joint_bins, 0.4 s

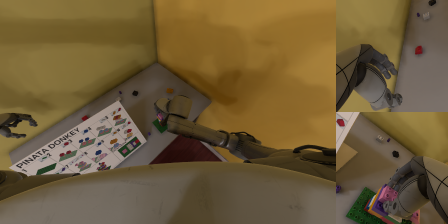R joints 20 22 -59 128 7 -86 37, 441 8 121, 1 0 -100, 81 59 1, 25, tips 15 31 134, 25 72 135, 7 72 135, -11 47 60. L joints 38 110 -101 102 39 18 45, 383 664 160, 0 0 -100, -96 27 0, 42, tips 14 -21 134, 26 -79 135, 7 -80 135, -11 -44 71. Torso joints 792. Base. Camera 116 -2 714, 50 -4 -87, -7 -100 0

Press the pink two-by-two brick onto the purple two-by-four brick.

132 128 128 134 131 121 131 29 125 102 140 130 142 133 129 141 134 128 128 128 128 129 128 129 129 128 127 104 128 128 128 128 128 128 128 128 128 128 128 128 128 128 128 128
